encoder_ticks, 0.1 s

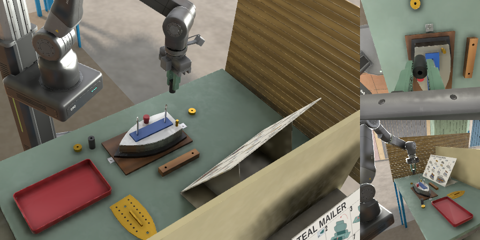R joints -10 29 83 0 69 -55, 542 21 190, 0 -1 -100, 91 -42 0, 21. Torso joints 460. Base. Camera 1009 -903 1036, -30 65 -70, 87 48 7
1930,2372,2993,2045,2828,1426,21,460,0,0,2048

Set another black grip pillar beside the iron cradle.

1894,2405,3034,2048,2754,1461,0,460,0,0,2048
